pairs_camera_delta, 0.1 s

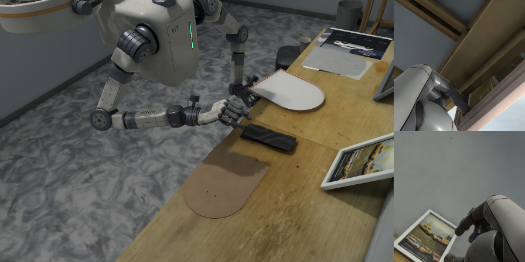R 146 -29 925, 88 46 6, 36 -58 -73, 16, tips 15 25 125, 16 69 126, 6 44 74, -10 40 66, -21 39 60. L 262 -168 1256, -3 -18 -98, -60 -79 16, 59, tips 21 30 115, 22 -49 122, 5 -40 64, -10 -37 59, -21 -38 54. Camera 1566, -9 -73 -68

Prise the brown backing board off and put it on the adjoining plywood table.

R: position x=+14 y=-28 z=+28 rotation rx=-0.4 ry=-7.6 rz=-5.8 grip=+1 thumb thumb_x=+0 thumb_y=+0 thumb_z=+0 index index_x=+0 index_y=+1 index_z=+0 middle middle_x=+0 middle_y=+0 middle_z=+0 ring ring_x=+0 ring_y=+1 ring_z=+1 little little_x=+0 little_y=+0 little_z=+0 | L: position x=+0 y=+0 z=+0 grip=-1 thumb thumb_x=+0 thumb_y=+0 thumb_z=+0 index index_x=+0 index_y=+0 index_z=+0 middle middle_x=+0 middle_y=+0 middle_z=+0 ring ring_x=+0 ring_y=+0 ring_z=+0 little little_x=+1 little_y=+0 little_z=+0
